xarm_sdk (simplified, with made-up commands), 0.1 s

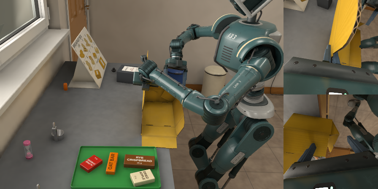R 322 -118 124, 4 56 -83, -94 -27 -22, 103. L 491 98 194, 2 -71 -71, -100 3 -5, 3. Base. Camera 532 1256 761, -2 -89 -46, -100 0 4
right.set_servo_cartesian([321.8, -117.7, 124.1, -164.9, 30.7, -66.3])
right.set_gripper_position(798)
left.set_servo_cartesian([490.6, 98.3, 194.3, -175.7, -45.0, -94.8])
left.set_gripper_position(20)
base.move(0.0, 0.0, 0.0)

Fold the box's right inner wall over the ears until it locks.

right.set_servo_cartesian([323.2, -96.3, 110.1, -158.3, 26.5, -66.6])
right.set_gripper_position(845)
left.set_servo_cartesian([488.9, 97.2, 187.4, -177.1, -45.1, -94.0])
left.set_gripper_position(0)
base.move(0.2, -0.1, 0.0)
